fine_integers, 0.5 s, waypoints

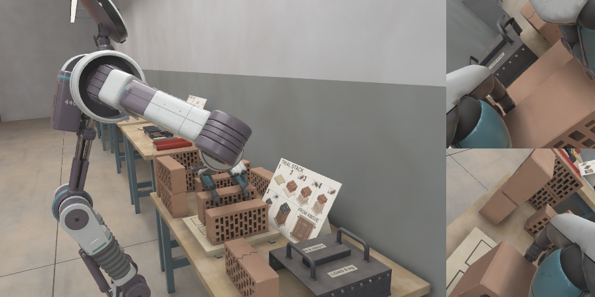R 418 -148 188, 19 -2 -98, 12 99 0, 43, tips 23 18 154, 22 105 155, 8 56 78. L 555 -161 182, 20 -3 -98, 12 99 -1, 43, tips 21 -15 153, 21 -103 155, 9 -55 79. Base. Camera -209 -1404 752, 47 85 -25, 87 -49 -5
41757,-14806,18808,1722,29399,-146,4253,2330,1784,15357,2194,10517,15509,841,5637,7845,55494,-16068,18157,1709,29324,-260,4314,2098,-1534,15335,2119,-10270,15452,897,-5508,7888,0,0,0

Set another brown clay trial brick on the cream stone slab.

41461,-14813,15728,1531,29458,-43,2761,2287,5448,14468,2522,6993,14990,843,5639,7834,55239,-15903,15143,1502,29370,-276,2779,2386,-5271,14526,2566,-6588,14755,899,-5510,7877,6,-6,-1
